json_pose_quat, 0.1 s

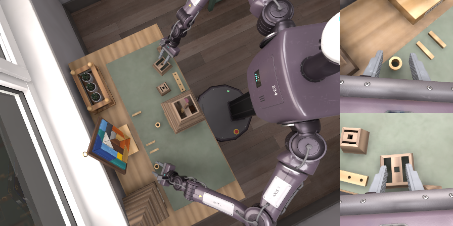R 475 -324 105, 47 32 -82, 56 -83 0, 34. L 610 294 89, 59 -32 -74, -47 -88 0, 48. Base. Camera 504 125 1191, -2 -11 -99, -99 16 0
{"right": {"position": [0.475, -0.324, 0.105], "rotation": [0.089, -0.912, -0.278, -0.287], "gripper": 0.034}, "left": {"position": [0.610, 0.294, 0.089], "rotation": [0.087, 0.905, -0.225, 0.350], "gripper": 0.048}, "base": [0.000, 0.000, 0.000]}

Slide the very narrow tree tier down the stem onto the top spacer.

{"right": {"position": [0.476, -0.324, 0.105]}, "left": {"position": [0.610, 0.295, 0.069], "rotation": [0.088, 0.905, -0.226, 0.349]}}
